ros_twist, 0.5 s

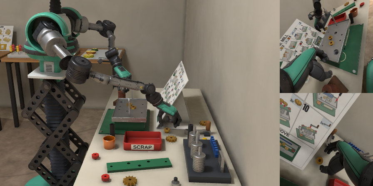R 606 -291 50, 0 9 -100, 100 -1 0, 50, tips 15 14 124, 24 79 125, 7 80 125, -10 40 66, -22 39 60. L 358 18 126, 0 1 -100, -69 72 1, 38, tips 15 -20 124, 24 -73 125, 6 -73 125, -10 -40 66, -21 -40 59. Base. Camera 478 -1682 692, -1 95 -33, 100 1 0

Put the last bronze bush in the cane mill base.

right_twist: {linear: {x: -0.010, y: 0.015, z: -0.040}, angular: {x: 0.00, y: 0.00, z: -0.02}}
right_gripper: {position: 0.043}
right_thumb: {thumb_x: 0.000, thumb_y: 0.007, thumb_z: 0.000}
right_index: {index_x: 0.000, index_y: -0.004, index_z: 0.000}
right_middle: {middle_x: 0.000, middle_y: -0.004, middle_z: 0.000}
right_ring: {ring_x: 0.000, ring_y: 0.000, ring_z: 0.000}
right_little: {little_x: 0.000, little_y: 0.000, little_z: 0.000}
left_twist: {linear: {x: 0.000, y: 0.000, z: 0.000}, angular: {x: 0.00, y: 0.00, z: 0.00}}
left_gripper: {position: 0.038}
left_thumb: {thumb_x: 0.000, thumb_y: 0.000, thumb_z: 0.000}
left_index: {index_x: 0.000, index_y: 0.000, index_z: 0.000}
left_middle: {middle_x: 0.000, middle_y: 0.000, middle_z: 0.000}
left_ring: {ring_x: 0.000, ring_y: 0.000, ring_z: 0.000}
left_little: {little_x: 0.000, little_y: 0.000, little_z: 0.000}
cmd_vel: {linear: {x: 0.000, y: 0.000}, angular: {z: 0.000}}
